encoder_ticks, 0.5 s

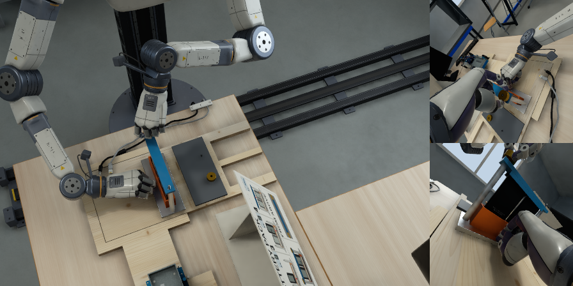R joints 28 38 -45 62 -41 60 71, 541 -171 38, 18 63 -75, 19 73 66, 0, tips 21 44 80, 17 48 124, 6 44 74, -10 40 66, -23 39 60. L joints 48 3 -66 105 23 -90 42, 452 -137 195, 0 0 -100, -82 57 0, 1, tips 3 -37 124, 28 -61 125, 7 -44 70, -10 -42 62, -21 -41 56. Torso joints 733. Camera 1143 -249 1340, -45 20 -87, 37 93 2
2369,2478,1537,2748,1584,2733,2857,0,21,44,80,17,48,124,6,44,74,-10,40,66,-23,39,60,2590,2079,1302,3243,2314,1027,2523,1,3,-37,124,28,-61,125,7,-44,70,-10,-42,62,-21,-41,56,733

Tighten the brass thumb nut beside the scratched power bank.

2370,2470,1532,2728,1577,2735,2850,0,21,45,80,20,33,117,6,44,75,-10,40,67,-23,39,60,2592,2078,1303,3237,2317,1030,2520,13,8,-27,124,24,-69,125,7,-44,70,-10,-42,62,-21,-41,56,732
